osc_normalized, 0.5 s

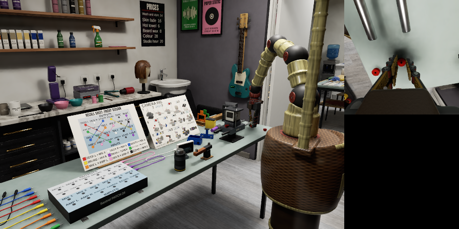R 455 -450 36, 0 0 -100, 96 -28 0, 23. Base. Camera -240 1340 629, 61 -74 -27, -77 -64 -1

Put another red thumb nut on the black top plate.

[-0.009, 0.174, 0.530, -0.006, -0.005, -0.038, 0.82, 0.000, 0.000, 0.000]
